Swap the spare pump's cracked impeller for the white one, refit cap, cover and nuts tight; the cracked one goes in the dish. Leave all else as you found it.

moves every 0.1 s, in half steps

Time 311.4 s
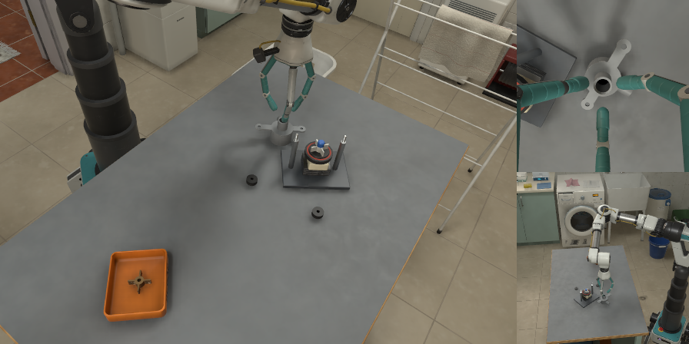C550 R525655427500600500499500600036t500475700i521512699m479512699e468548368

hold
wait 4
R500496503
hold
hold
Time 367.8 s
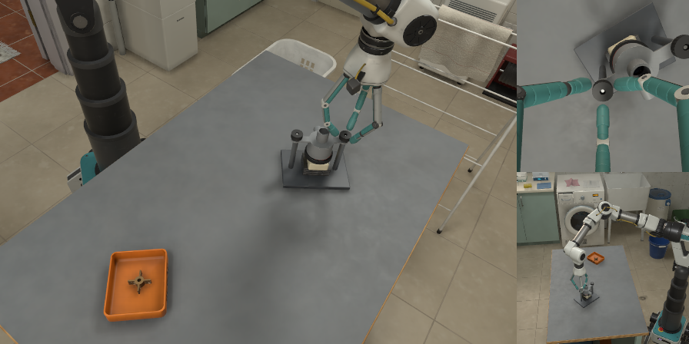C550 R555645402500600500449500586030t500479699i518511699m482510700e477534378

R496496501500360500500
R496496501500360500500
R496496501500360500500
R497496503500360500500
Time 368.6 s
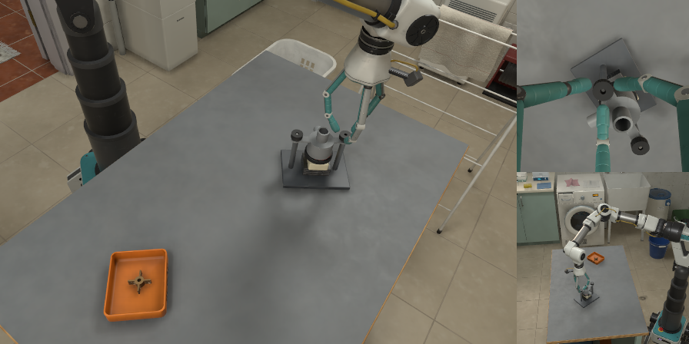C550 R555645402500600500413500450030t500479699i518511699m482511700e475539375

R496498501499360499500
R497496503499360499500
R497496503500360500500
R496496501500360500500
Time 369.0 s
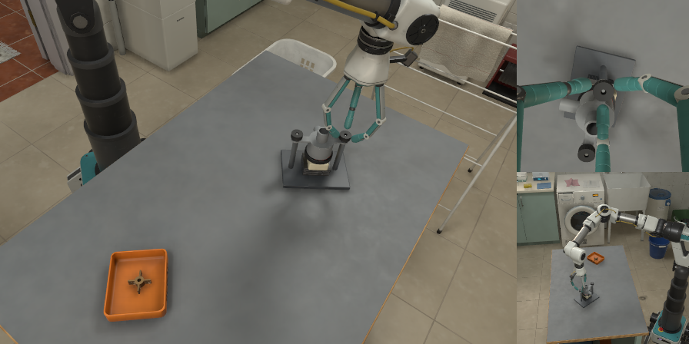C550 R555645402500600500482500402030t500479699i518511699m482511700e475542374

R497496500500360500500e502520496
R497498500500364500500
R496504501500390500500
R496512501500420500500
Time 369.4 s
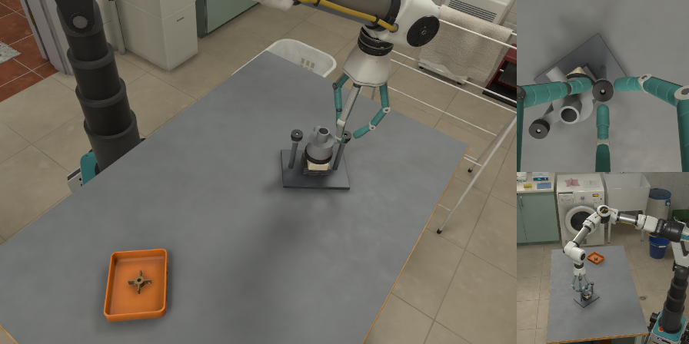C550 R555646402500600500550500413030t500479699i518511699m482511700e475544373

R497510503500454500500
hold
hold
hold
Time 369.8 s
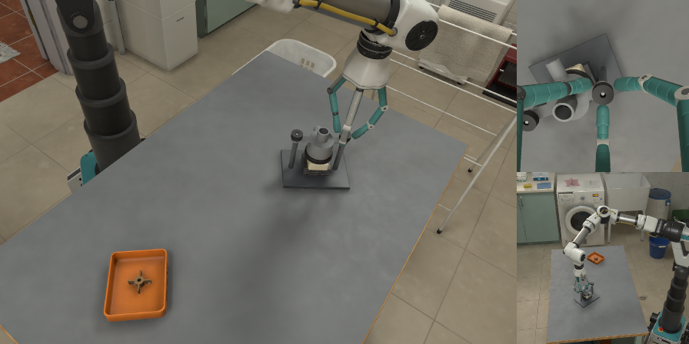C550 R555647402500600500562500422030t500479699i518511699m482511700e475544373

hold
Rt500503500i498499500m502498500
Rt500505500i496498500m504497500
Rm504497500
Rt500505500i496498500m505498500
Rt500501500i496497500m501500500
Rt500502499i497498499m504498499
Rt500506498i492495497m509495497
Rt500507498m510494496
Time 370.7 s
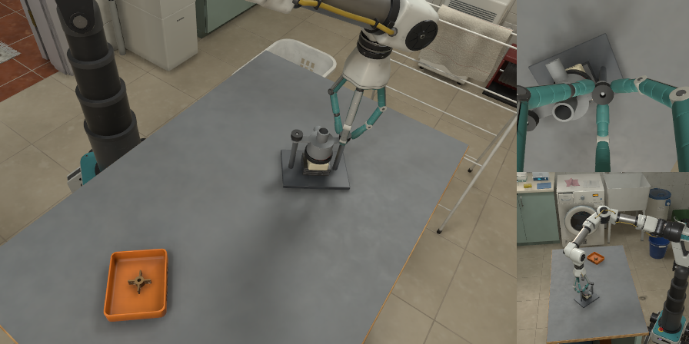C550 R555647402500600500562500421021t500483699i514508699m485508700e475544373

R496498501500508500500i493496497
R496496501500546500500m508495497
R496496501500590500500
R496496501500626500500i492497497m507494497
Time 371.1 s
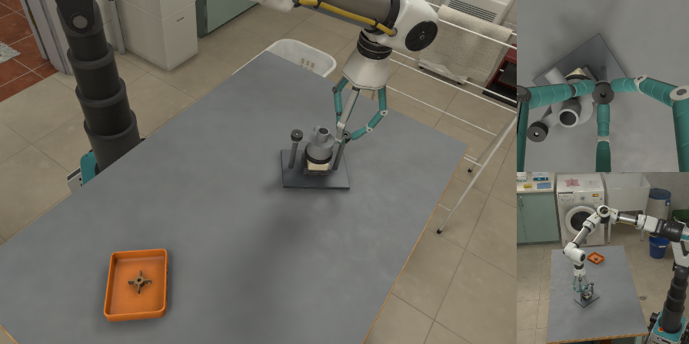C550 R555647402500600500545500411020t500484699i515508699m486509700e475544374

R497498503499642499500e504496504
R497496503499646499500
R497496503500648500500
R496496501500650500500
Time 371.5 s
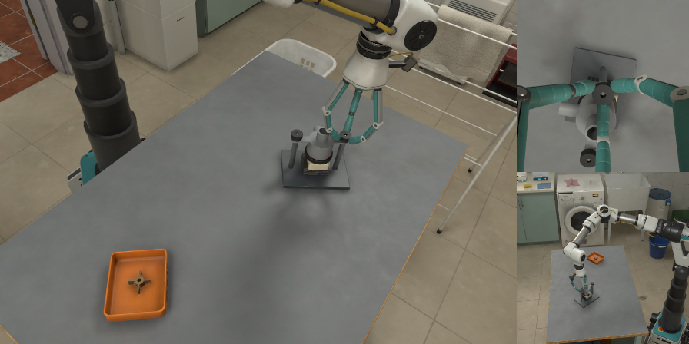C550 R555647402500600500459500409020t500484699i515508699m486509699e476542374

R496496501500650500500
R496498501500650500500e505492506
R496496501500650500500i491498498m507493497
R496496501500648500500
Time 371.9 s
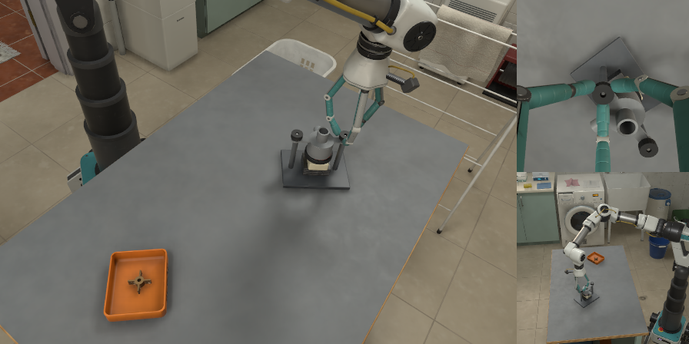C550 R555647402500600500405500469020t500484699i515508699m485508699e476540375

R496496501500648500500
R496496501500650500500e508490509
R496496501500650500500
R497498503500650500500
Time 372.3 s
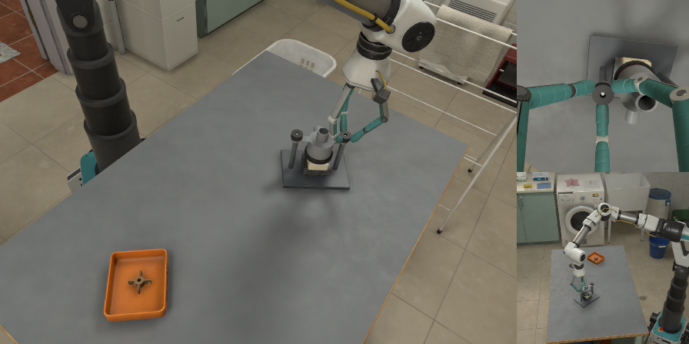C550 R555647402500600500413500549020t500484699i514508699m485508699e477537377

R497498503500648500500
R496496501500650500500e511486515
R496496501500650500500
R496496501500650500500
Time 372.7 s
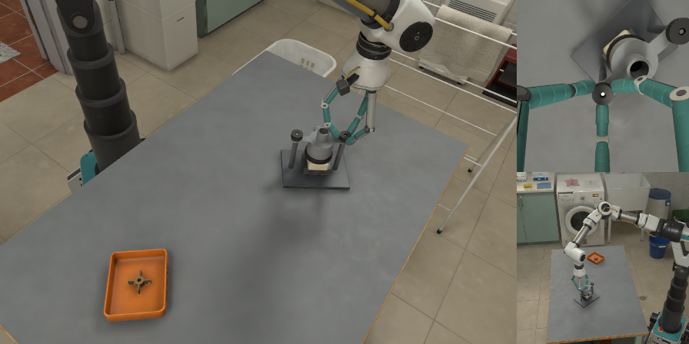C550 R555647402500600500476500597020t500484699i514508699m485508699e478533379

R497496503500648500500
R497496503500648500500e513480520
R497496503500650500500
R497498503500650500500
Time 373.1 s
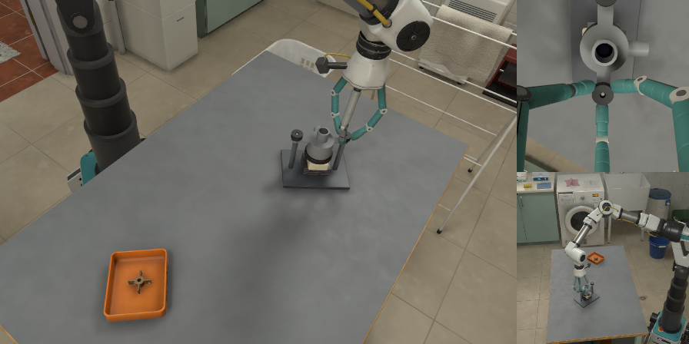C550 R555647402500600500555500583020t500484699i514508699m485508699e479529382

R497498503500642500500
R496496501500604500500m508495497
hold
R497496500
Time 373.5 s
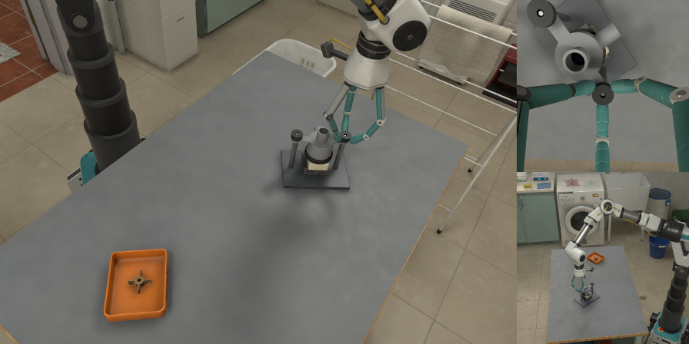C550 R555647402500600500591500542020t500484699i514509699m485508699e481524387

hold
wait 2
Rt500503499i496499499m504497499
R497496503500494500500t500501500i500500501m500500501
R497488503500484500500t500499500i501500500m499501500
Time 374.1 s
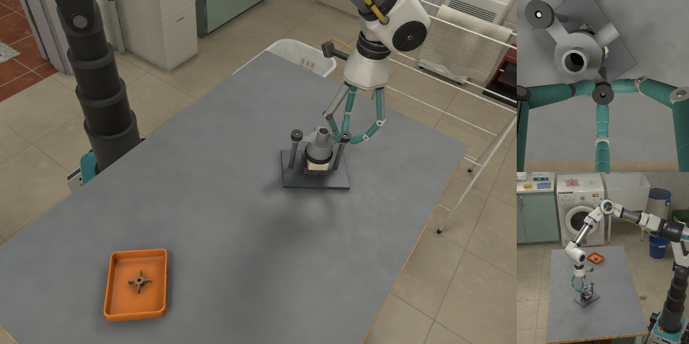C550 R555647402500600500591500542022t500483699i515509700m484509700e481524387

R497480503500466500500t500498500i501501500m499501500e494516484
R497480503500432500500t500498500i502501499m498501499
R496486501500398500500t500498500i503502500m497501500
R496494501500374500500t500497500m498501500
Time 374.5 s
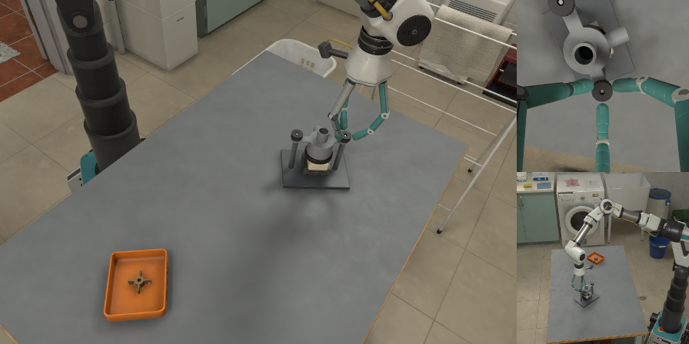C550 R555645402500600500574500567026t500481700i517510700m482510700e479526384

R497496500500364500500i502501500
R497496500500362500500
R496496501500360500500
R496498501500360500500
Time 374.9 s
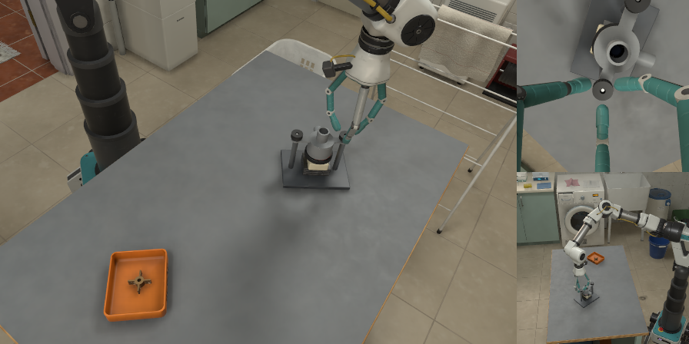C550 R555645402500600500507500600030t500478700i518511700m482510700e478530380

R496498501499358499500
R496498501499358499500e494534481
R496496501500358500500
R497496503500360500500
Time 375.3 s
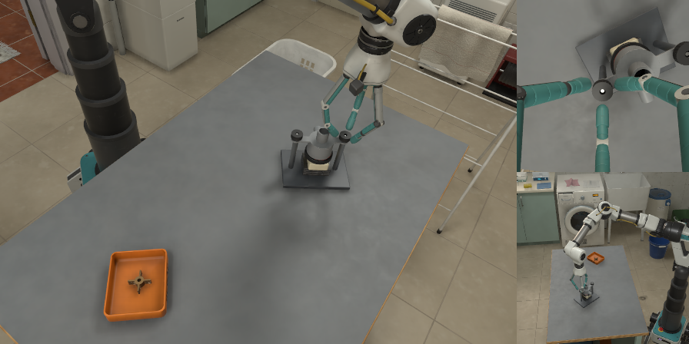C550 R555645402500600500435500576030t500478700i518511700m482510700e477534378

R499496501500360500500
R497496503500360500500
R496496501500358500500
R496496501500358500500
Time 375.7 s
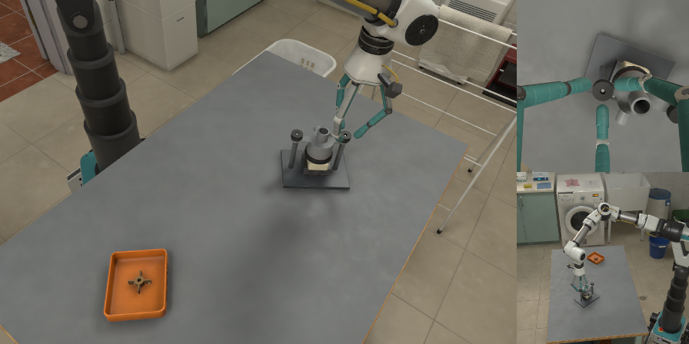C550 R555645402500600500400500508030t500478700i518511700m482510700e476537376

R496498501500358500500e496524490
R496498501500360500500
R496498501500360500500
R499496501501360499500
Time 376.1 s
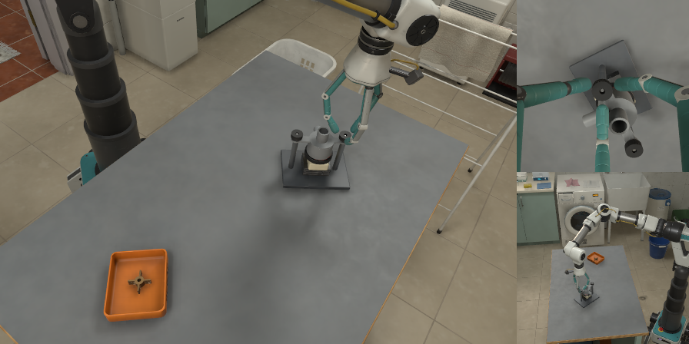C550 R555645402500600500424500435030t500478700i518511700m482510700e475540375

R497496503500358500500
R496496501500358500500
R496496501500358500500e496520493
R496496501500358500500
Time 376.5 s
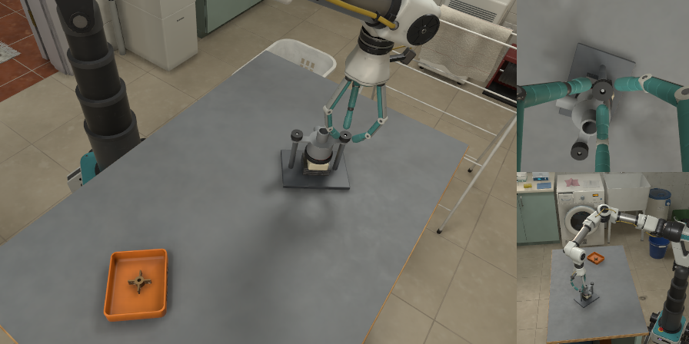C550 R555645402500600500492500400030t500478700i518511700m482510700e475542374

R497498503500364500500
R496506501500388500500
R496512501500420500500
R496512501500454500500
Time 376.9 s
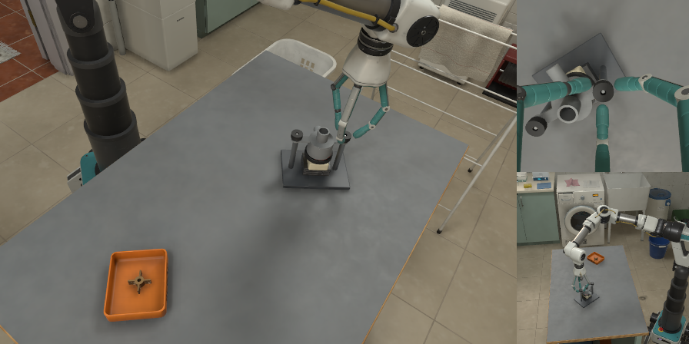C550 R555646402500600500554500416030t500478700i518511700m482510700e475544373

hold
hold
hold
hold
Rt500503500i498498500m503499500
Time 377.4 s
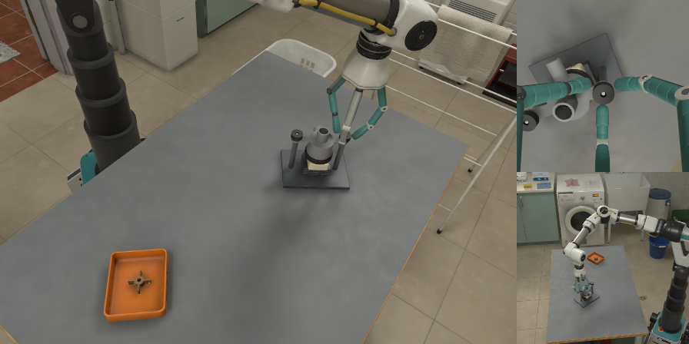C550 R555647402500600500562500422030t500478700i518511700m482510700e475544374

Rt500505500i496497500m505498500
Rt500505500i496497500
Rt500505500i496498500m505497500
Rt500501500i499500500m501499500
Rt500505498i494497497m507496497
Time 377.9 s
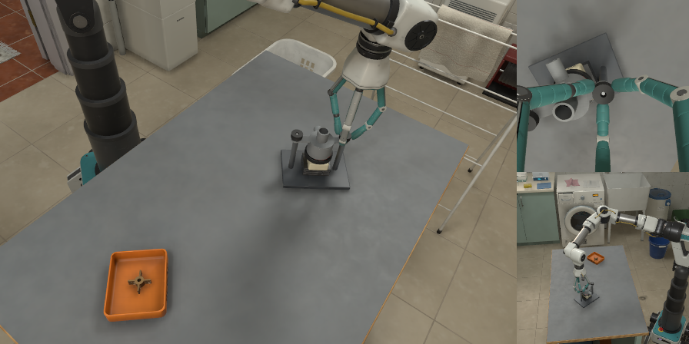C550 R555647402500600500562500421020t500484699i515508699m486508700e475544374

Rt500509496i488493495m512493495
Rm513493495
R497496503500508500500
R499496501500546500500t500508498m512494496
R499496501500590500500
R499496501501626499500i488494496e503496503
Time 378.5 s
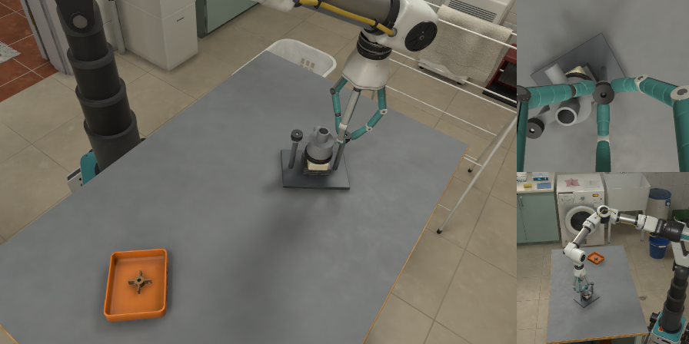C550 R555647402500600500545500411020t500484699i515507699m486508699e476543374

R497496503499642499500
R497496503499646499500e503498503
R497496503500648500500
R497496500500650500500i488496497
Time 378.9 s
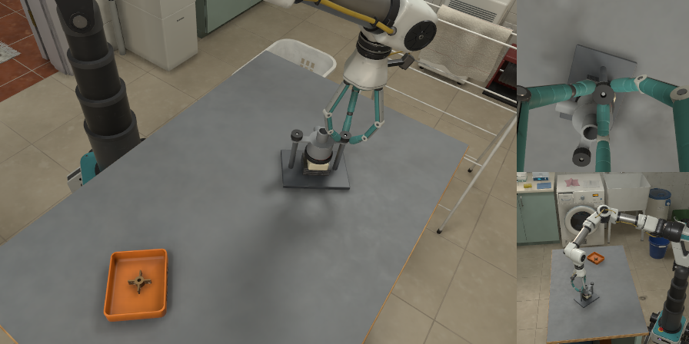C550 R555648402500600500469500405020t500484699i515507699m486508699e476542374

R497496500500650500500
R497498500499650499500i487496496m510491496
R496496501499650499500
R496496501499650499500e507492507
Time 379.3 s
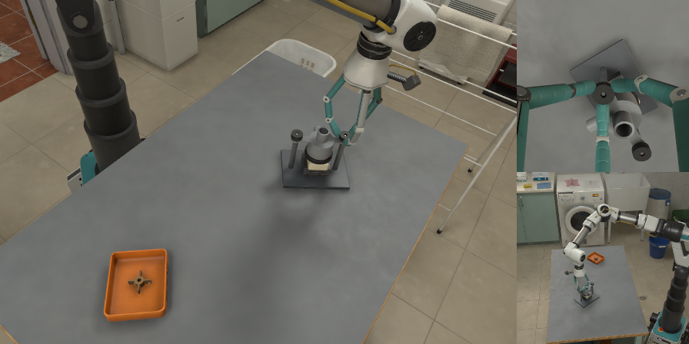C550 R555647402500600500409500459020t500484699i515508699m486508700e476539376

R496496501500650500500
R496496501500648500500m512494496
R496496501500648500500
R496496501500648500500
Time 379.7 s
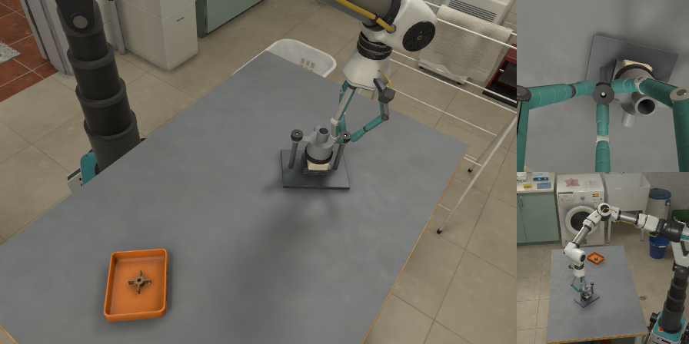C550 R555648402500600500408500539020t500484699i515508699m486508700e477537377

R496496501500650500500
R496496501500650500500e508486512
R496496501500650500500
R494496503500650500500
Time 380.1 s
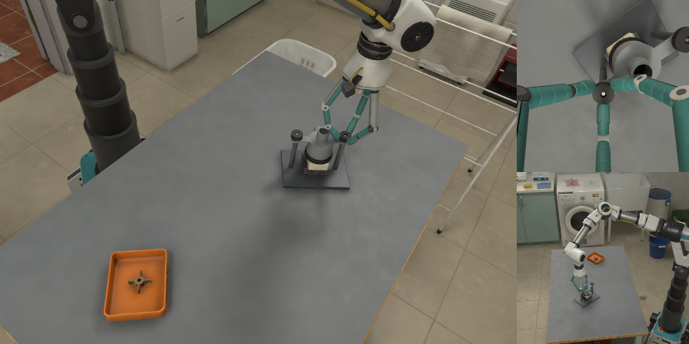C550 R555648402500600500466500594020t500484699i515508699m486508700e478533379

R494496503500650500500
R494496503500650500500
R496496501500648500500
R497496503500648500500e513480523
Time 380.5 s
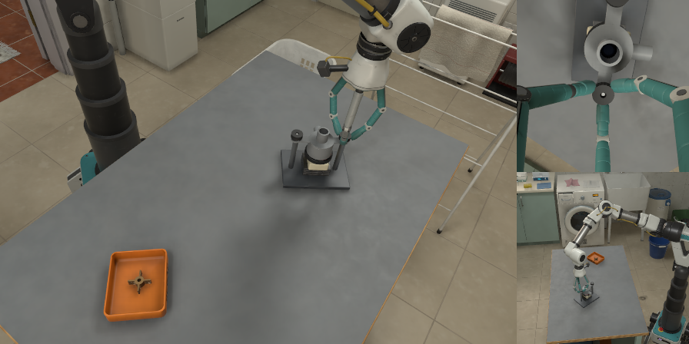C550 R555648401500600500537500593020t500484699i514508699m486508700e480528383

R497496503500642500500
R497496503500604500500
hold
hold
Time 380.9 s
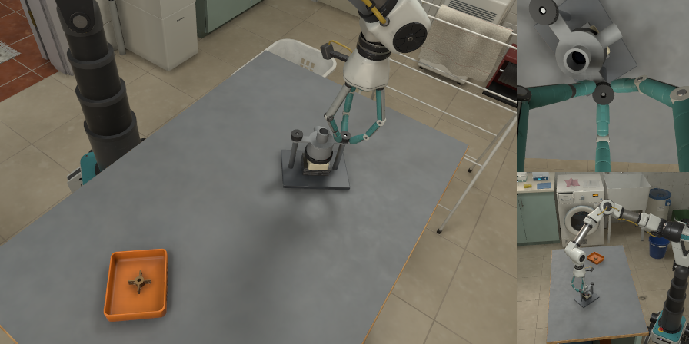C550 R555648401500600500589500546020t500484699i515508699m486508700e481524386

hold
R497496503499502499500
hold
hold
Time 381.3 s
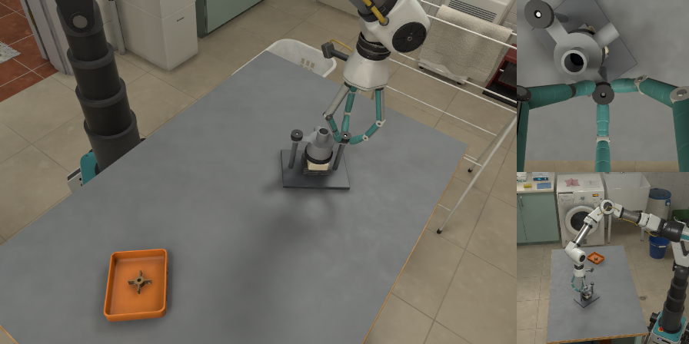C550 R555648401500600500591500541020t500484699i515508699m486508700e481524387

R497496503500500500500
Rt500504499i494498498m506497498
R497496503500498500500t500499500i500500501m500500501
R497490503500488500500i501501500m499500500
R497482503500476500500t500499500i501501500m499501500
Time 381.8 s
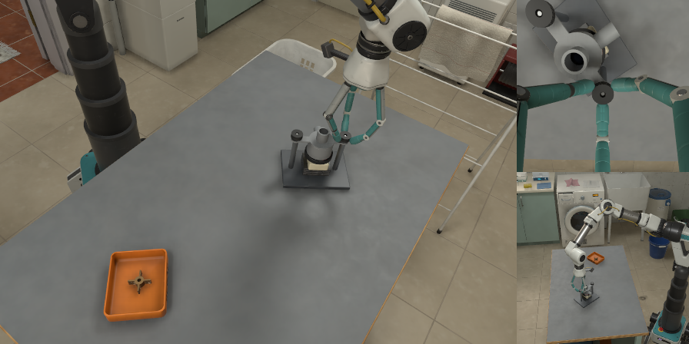C550 R555647402500600500590500544023t500482699i516509700m484509700e481524387

R496480501500450500500t500498499i502501499m499501499
R496482501500416500500t500497500i503501500m498502500
R496490501500386500500i502501500m498501500
R497494500500368500500i501501500m498501500
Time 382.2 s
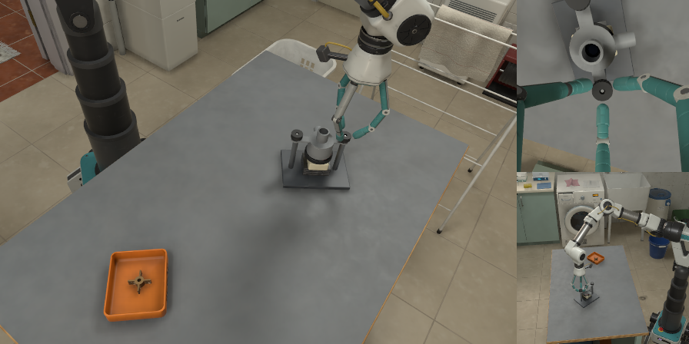C550 R555645402500600500561500579028t500480699i518510699m482510700e479525384

R497498500500362500500t500499500e493544471
R496496501500360500500
R496498501500360500500
R496496501500360500500
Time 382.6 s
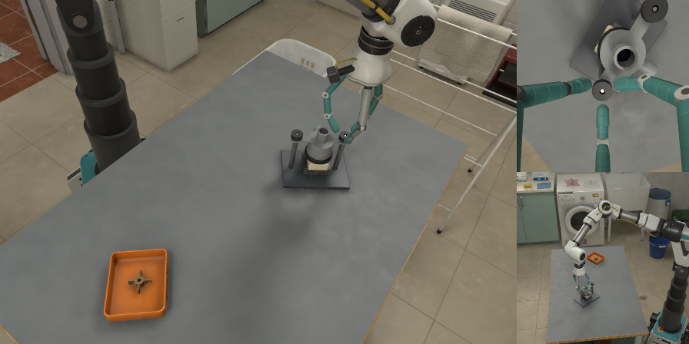C550 R555645402500600500488500599029t500479699i518510699m482510700e478531380

R499496501499360499500
R496496501499360499500
R496496501499360499500
R496498501500360500500e495530486
